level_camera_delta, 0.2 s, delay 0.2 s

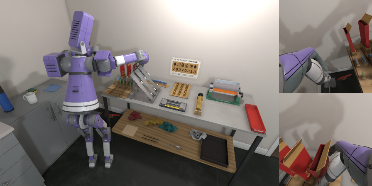R -49 710 1655, -63 76 13, 39 17 90, 95, tips 15 -8 124, 23 102 126, 6 102 125, -10 40 66. L -417 621 1559, 0 100 0, -4 0 -100, 5, tips 15 -32 124, 16 -61 125, 6 -44 74, -10 -40 66. Base. Camera 881, -1 54 84, 100 1 0

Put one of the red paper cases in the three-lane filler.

R496506502500500501476t500510501i500491500m500489500r500500500 L500500500500500500501t500500500i500500500m500500500r500500500
